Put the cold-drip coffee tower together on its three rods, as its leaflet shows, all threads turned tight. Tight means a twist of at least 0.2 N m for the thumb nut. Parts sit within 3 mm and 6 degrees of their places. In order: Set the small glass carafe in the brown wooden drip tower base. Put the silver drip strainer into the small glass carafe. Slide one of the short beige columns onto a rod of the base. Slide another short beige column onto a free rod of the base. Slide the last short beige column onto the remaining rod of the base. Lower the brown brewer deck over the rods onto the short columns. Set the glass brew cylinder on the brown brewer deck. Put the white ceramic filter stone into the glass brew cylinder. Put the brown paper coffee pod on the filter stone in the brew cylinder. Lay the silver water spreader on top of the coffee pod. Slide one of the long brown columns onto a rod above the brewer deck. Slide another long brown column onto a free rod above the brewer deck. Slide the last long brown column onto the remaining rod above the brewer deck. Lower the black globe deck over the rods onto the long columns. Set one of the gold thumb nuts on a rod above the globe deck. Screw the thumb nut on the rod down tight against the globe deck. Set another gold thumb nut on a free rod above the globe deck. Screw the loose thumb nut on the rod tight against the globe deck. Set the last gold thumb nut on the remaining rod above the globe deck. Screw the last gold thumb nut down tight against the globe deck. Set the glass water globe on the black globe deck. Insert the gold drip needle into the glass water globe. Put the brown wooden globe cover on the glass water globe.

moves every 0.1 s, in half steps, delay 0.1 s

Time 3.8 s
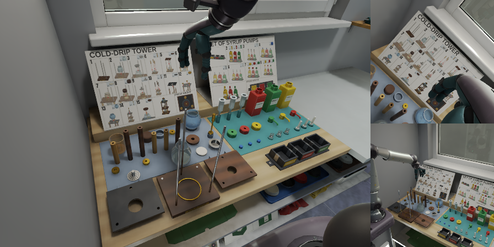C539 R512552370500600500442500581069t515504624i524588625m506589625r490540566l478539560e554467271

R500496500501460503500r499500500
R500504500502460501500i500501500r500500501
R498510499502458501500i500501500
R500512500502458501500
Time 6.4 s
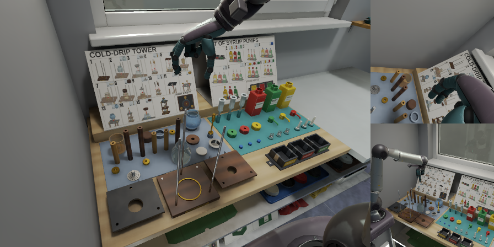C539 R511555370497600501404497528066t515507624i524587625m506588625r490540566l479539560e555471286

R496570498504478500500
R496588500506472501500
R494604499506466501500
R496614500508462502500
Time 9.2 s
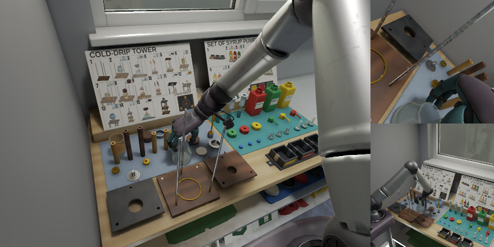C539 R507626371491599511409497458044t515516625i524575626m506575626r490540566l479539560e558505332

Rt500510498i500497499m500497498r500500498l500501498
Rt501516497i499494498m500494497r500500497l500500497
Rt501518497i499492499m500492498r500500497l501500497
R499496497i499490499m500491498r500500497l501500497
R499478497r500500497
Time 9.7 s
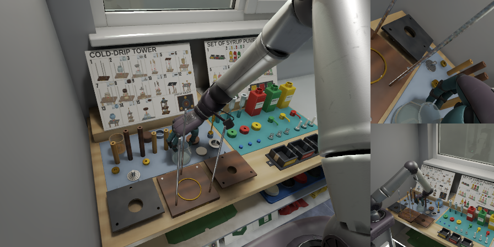C539 R508626371491599511409497458041t515518624i524574625m506575625r490540563l479539557e558505332

R501454498r500500497l500500498
R501422498i499491498r500500497l500500498
R503400499
R501382498t502518497r500501497l500501498e490432442
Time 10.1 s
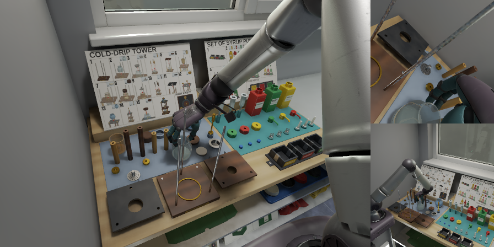C539 R507617371491599511409497458041t515518624i524573626m506574625r490540560l479539554e558501329

R501374498e488434437
R499372497
R501372498r499501499l500501499
R503372499
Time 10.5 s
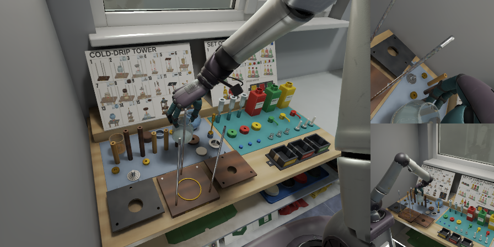C539 R507598371491599511409497458041t515518624i524573625m506574625r490541557l479540552e557489318

R504370497
R503370495r500501499l500501499
R503372488
R504374482500498500500
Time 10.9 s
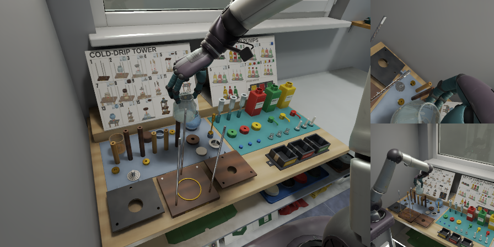C539 R508572370491599511409497458041t515518624i524573625m506574625r490542556l478542551e557480307

R507376472500494500500
R508380460500482500500
R512390443500470500500
R517414419500460500500
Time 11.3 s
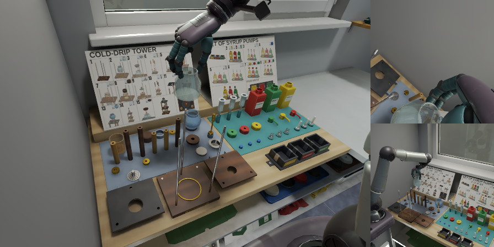C539 R508551365491599511412497453041t515518624i524573625m506574625r490542556l478542551e558474296

R522444400498458499500
R524484387498458499500
R524522387498460499500
R520562408497468501500
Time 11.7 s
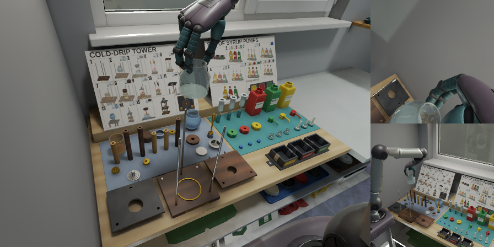C539 R511542350489599509424497435041t515518624i524573625m506574625r490542556l478542551e558470284

R516594430497480501500
R510614461
R505624480
R503626493
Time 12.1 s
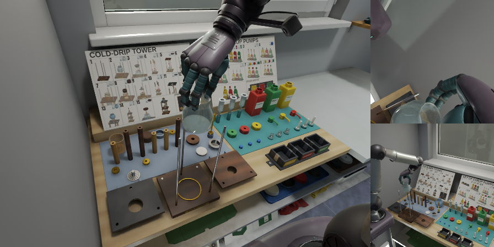C539 R514556337487599506435496424041t515518624i524574625m506574625r490542556l478542551e558469280

R504626497
R504624497
R502624496e493534579
R501626498
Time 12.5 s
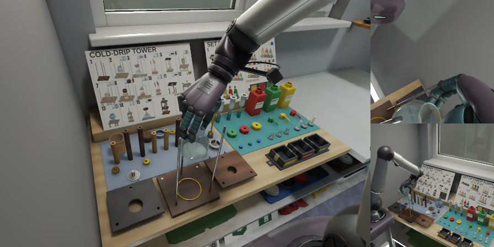C539 R514581336487599506435496424041t515518624i524574625m506574625r490542556l478542551e559473292

R501624498
R503620499
R504610497
R502594496
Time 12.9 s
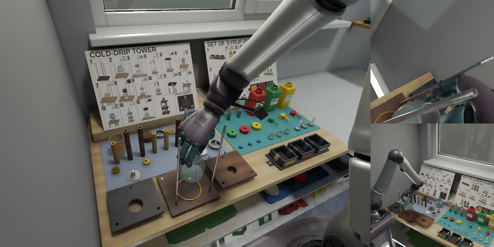C539 R514604336487599506435496424041t515518624i524574625m506574625r490542556l478542551e558481308

R501578498
R501556498
R501538498
R501520498
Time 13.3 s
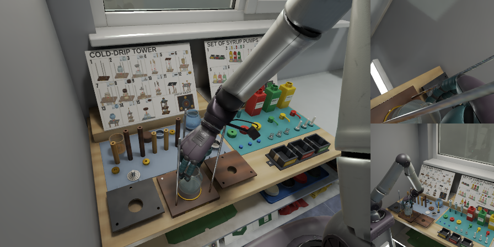C539 R514618336487599506435496424041t515518624i524574625m506574625r490542556l478542551e558490319

hold
hold
hold
R501502498
R501508498
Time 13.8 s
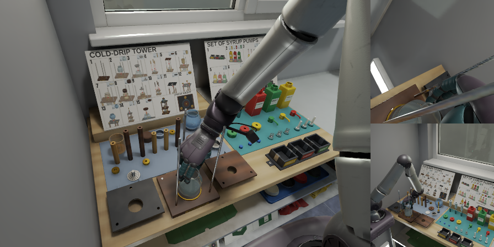C539 R514619336487599506435496424041t515518624i524574625m506574625r490542556l478542551e559492321

R501514498
R501514498
R501512498
R501510498
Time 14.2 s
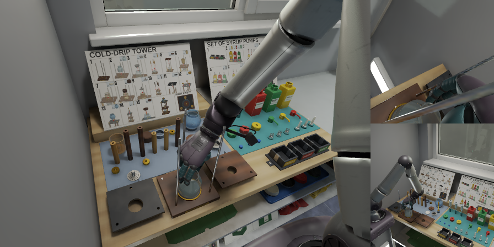C539 R514622336487599506435496424041t515518624i524574625m506574625r490542556l478542551e559493323

hold
hold
R501500498
hold
hold
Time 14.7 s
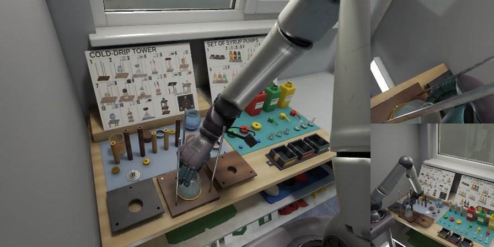C539 R514623336487599506435496424041t515518624i524574625m506574625r490542556l478542551e559494324

Rt501509499i499496499m500496499
R501498498t501500500i500500501m500499500
Rt500498500i500502500m500502500
Rt500496500i500504500m500504500
Rt500494500i500508500m500507500r500499502l500499501
Ri500506500r500497503l501497503
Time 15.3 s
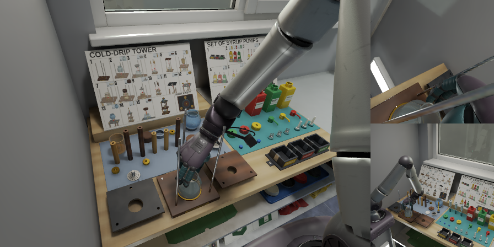C539 R514623336487599506435496424048t515514625i524577626m506577625r490542556l478542551e559494323

Rt500498500r500499506l500499504
R503494499t500498500i500503500m500503500r500500504l500499503
R503478499r500499503l500501504
R501454498m500502500r500500502e492468470
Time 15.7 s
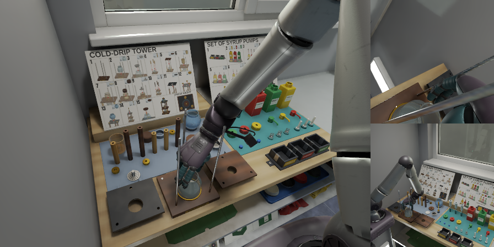C539 R514622336487599506435496424058t515510625i524583626m506583625r490540562l478540555e559494323

R501424498r500500502e492450447
R501400498r500500502l500500501
R502384501r500500502
R502376501r500500502
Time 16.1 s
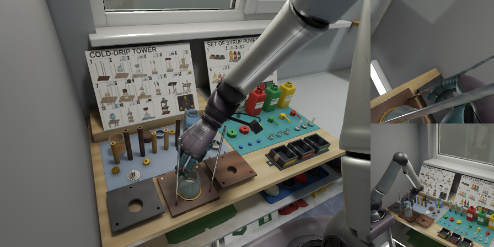C539 R514609336487599506435496424060t515509625i524584626m506584625r490540564l478540558e558486315

R505372504l501499502
R508372511
R516378528l501499501
R526390544498504499500
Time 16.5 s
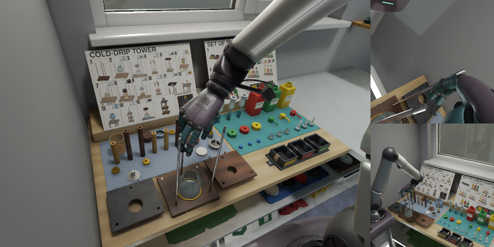C539 R514589337487599506435497424060t515509625i524584626m506584625r490540566l479539559e558476299

R538424569498510499500
R549462591498516499500
R555506602498520499500
R557538603498522499500
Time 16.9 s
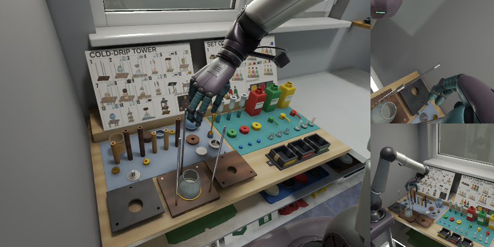C539 R521574350488599506430496428060t515509625i524584626m506584625r490540566l479539559e560475296

R553560597499522497500
R551572591501522498500e513554579
R548580585501522498500
R546586580501522498500
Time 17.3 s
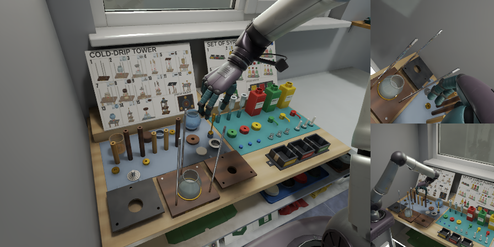C539 R529583366490599506422496437060t515509625i524584626m506584625r490540566l479539559e563483310

R540594573501522498500
R538600567501522498500
R532606558501518498500
R529610550501512498500
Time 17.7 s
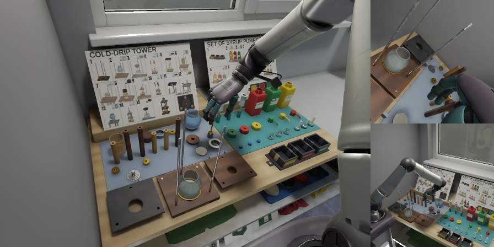C539 R538602381492599507414497450060t515509625i524584626m506584625r490540566l479539559e567495324

R521610539
R517606528500504500500
R511592519e502570541
R506578510
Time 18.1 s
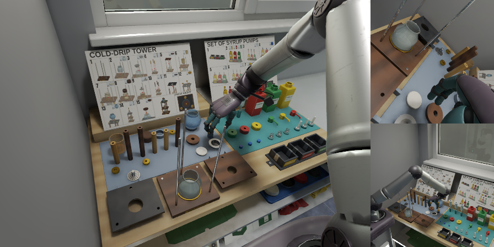C539 R542621388493599507411497454060t515509625i524584626m506584625r490540566l479539559e570510334

R503558504
R500540500
R501520498
hold
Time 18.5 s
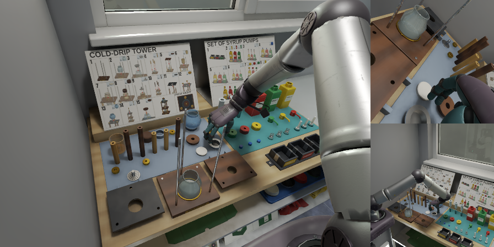C539 R542631389493599507411497454060t515509625i524584626m506584625r490540566l479539559e570519339

hold
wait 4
R498498499
hold
hold
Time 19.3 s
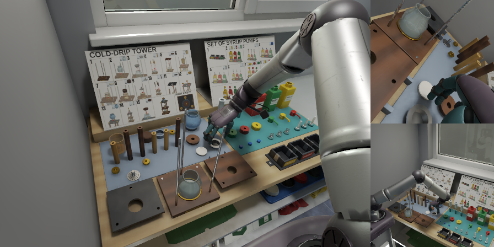C539 R542632389493599507411497454060t515509625i524584626m506584625r490540566l479539559e570519339

hold
R499514497
R499528497
R497536496
R498530499502498501500
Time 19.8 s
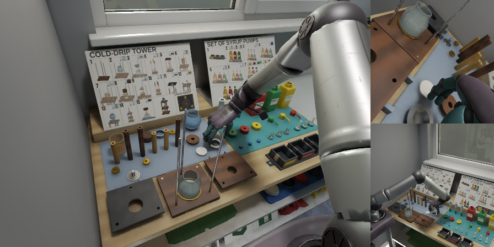C539 R542634389493599507411497454060t515509625i524584626m506584625r490540566l479539559e570521340

R498516499
hold
hold
hold
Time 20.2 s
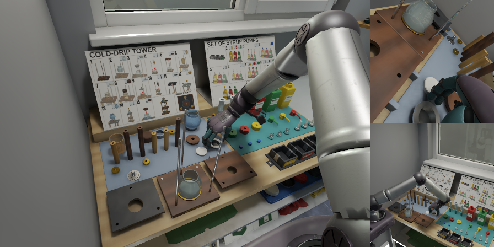C539 R542638389492599508412497453060t515509625i524584626m506584625r490540566l479539559e570524341

Rt500504500i500496500m500495500
hold
Rt500505500m500495500
Rt500504500i500495500m500495500
Rt500504500i500495500m500495500
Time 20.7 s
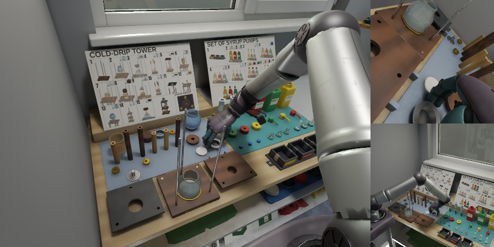C539 R542638389492599508412497453053t515512625i524581626m506580625r490540566l479539559e570524341

Rt500504500i500494500m500495500
Rt499500500i500498500m500499500
Rt500505499i499497499m500498499
R501500498t500510499i499495499m500497499r500500497l500500498
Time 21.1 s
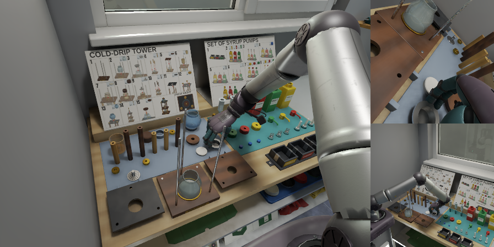C539 R542638389492599508412497453047t515514625i524576626m506576626r490540566l479539559e570524341

Rt501512499m500496499
Ri500494499m500495499r500500497l501500497
Rr500500497
Ri499493499r500500497l501501498
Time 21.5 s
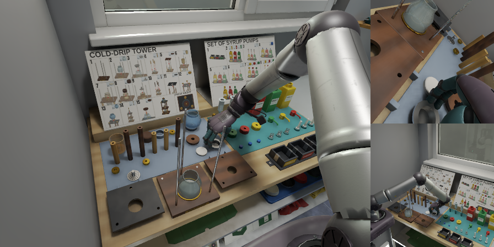C539 R542638389492599508412497453045t515516625i524576626m506575625r490540563l479539557e570524341

Rr500500497l500500498
hold
Rt501511498i499494499r500501497l500500498
Ri499495499l501499500
Rl501499500
hold
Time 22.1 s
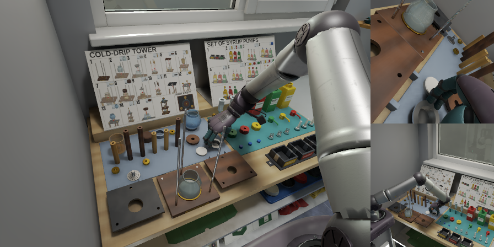C539 R542638389492599508412497453045t515516624i524576625m506575625r490540558l479539554e570524341

hold
Rm500495499
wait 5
R499478497
R499454497
R497420492
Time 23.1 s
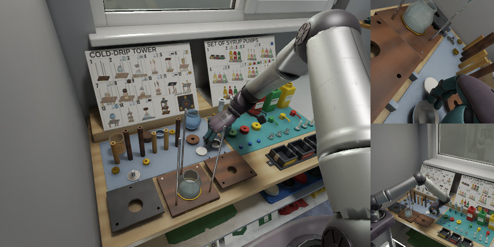C539 R542637389492599508412497453045t515516624i524576625m506575625r490540558l479539554e570523341

R493400483
R486388469e484412455
R479386456500496500500
R472388444500490500500
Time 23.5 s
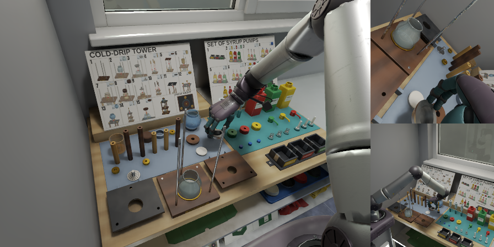C539 R540619386492599508412497453043t515517624i524577625m506573625r490540558l479539554e570511335

R465392434500486500500i499495499l500499501
R462396428498482499500
R461402425498482499500
R459406420498480499500
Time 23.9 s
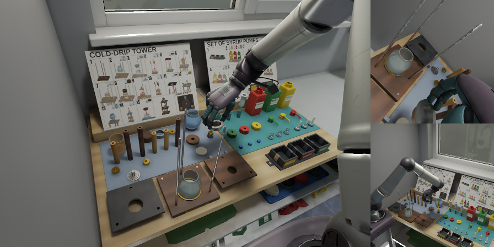C539 R534600375492599508416497446043t515517624i523577625m506573625r490540558l479538555e566495323

R460408418500480500500
R457410415499480502500
R455414414499480502500
R453420408499480502500
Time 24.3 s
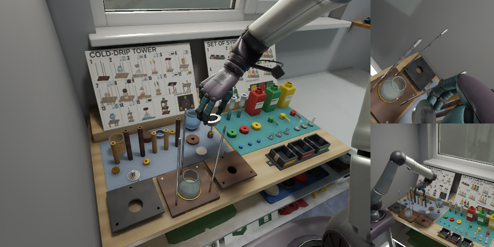C539 R526584360491599507423497436043t515517624i523578625m506573625r490540558l479538555e562482310

R452428406500482500500
R450452402498484499500
R451484405498488499500
R463540429497492501500
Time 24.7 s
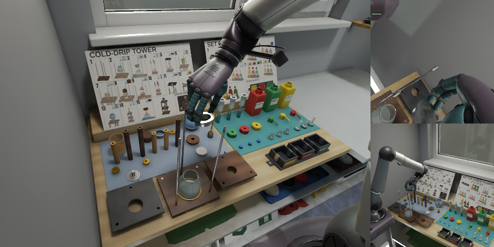C539 R517573344490599506431498428043t515517624i523578625m506573625r490540558l479538555e559474295

R481586457499496502500
R494618484e490530566
R500624496e492540581
R501622498
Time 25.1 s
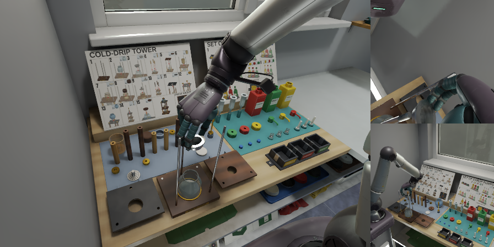C539 R513585336490599505433497426043t515517624i523578625m506573625r490540558l479538555e558475297

R502614496
R504598497
R504580497
R503558499
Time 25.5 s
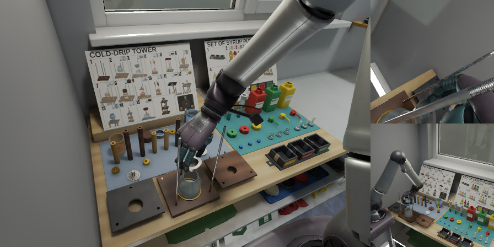C539 R513608336490599505433496426043t515517624i523578625m506573625r490540558l479538555e557484312

R501540498
R501520498
R501508498
hold
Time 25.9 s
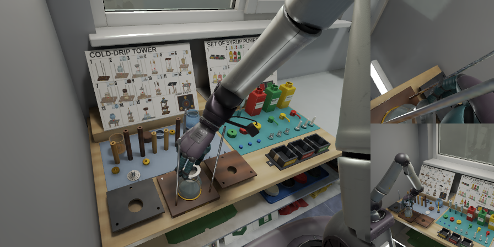C539 R513615336490599505433497426043t515517624i523578625m506573625r490540558l479538555e558489318

hold
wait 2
R501498498501494503500
R503498499502490505500
R503500499504482511500
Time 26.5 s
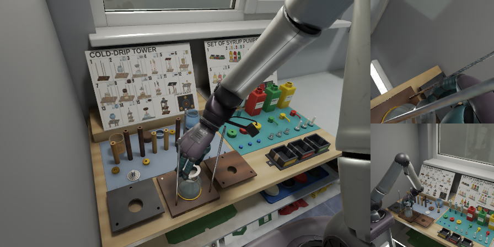C539 R513615336489599505434496425043t515517624i523578625m506573625r490540558l479538555e558489318

R503500499505476513500
R504500497505470518500
R504500500506468519500
R504500500506468519500e532520517
